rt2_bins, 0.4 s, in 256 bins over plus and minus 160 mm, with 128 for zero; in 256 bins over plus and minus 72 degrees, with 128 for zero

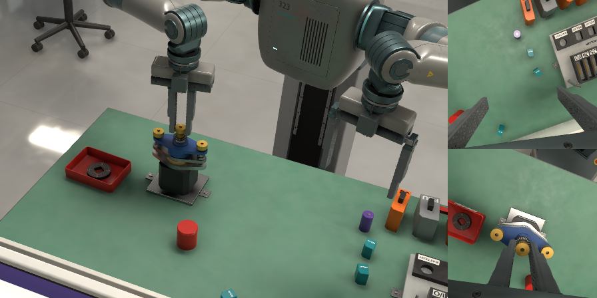R 579 -51 176, 0 0 -100, -43 91 0, 25. L 582 371 265, 0 0 -100, 0 100 0, 128. Camera 1545 634 1051, -68 -40 -62, -56 83 8

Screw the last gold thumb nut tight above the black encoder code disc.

0 128 128 128 128 128 41 255 128 128 128 128 128 128 0
